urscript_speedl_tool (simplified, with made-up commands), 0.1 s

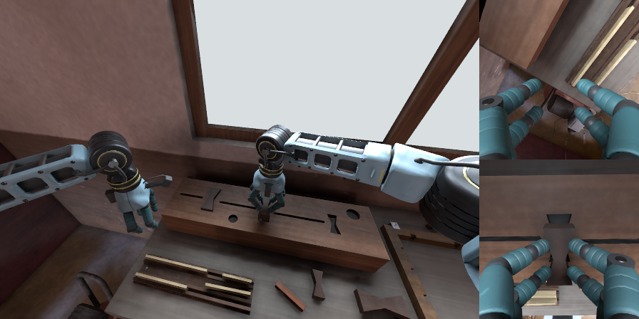R 80 451 346, 0 100 0, 98 0 -21, 19, tips 18 -17 130, 19 18 131, -19 17 131, -19 -17 131. L -250 430 281, 0 100 0, 34 0 -94, 39, tips 19 27 131, 19 -28 131, -19 -27 131, -19 28 131. Base. Head 12 39. Camera 590, 0 63 78, 100 0 0

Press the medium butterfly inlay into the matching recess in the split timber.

right: speedl(in_tool([0.018, 0.003, 0.028, -0.04, 0.01, 0.00]), a=5)
right: rq_move(245)
right: set_thumb([0.000, 0.000, 0.000])
right: set_index([0.000, 0.000, 0.000])
right: set_middle([0.000, 0.000, 0.000])
right: set_ring([0.000, 0.000, 0.000])
left: speedl(in_tool([0.000, 0.000, 0.000, 0.00, 0.00, 0.00]), a=5)
left: rq_move(168)
left: set_thumb([0.000, 0.000, 0.000])
left: set_index([0.000, 0.000, 0.000])
left: set_middle([0.000, 0.000, 0.000])
left: set_ring([0.000, 0.000, 0.000])
set_base([0.000, 0.000, 0.00])
set_head([0.00, 0.00])
